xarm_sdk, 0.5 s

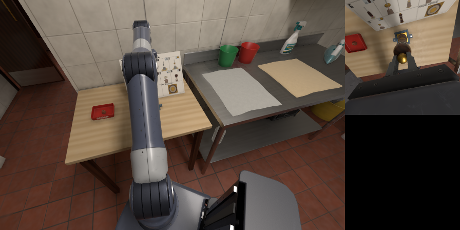R 355 -550 280, 0 0 -100, -75 -66 0, 25. Camera -32 78 745, 23 -62 -75, -93 -35 0
arm.set_servo_cartesian([355.1, -549.9, 280.1, -180.0, -0.2, -48.7])
arm.set_gripper_position(191)

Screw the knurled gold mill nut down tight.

arm.set_servo_cartesian([355.2, -550.0, 279.3, -180.0, -0.1, -48.7])
arm.set_gripper_position(274)
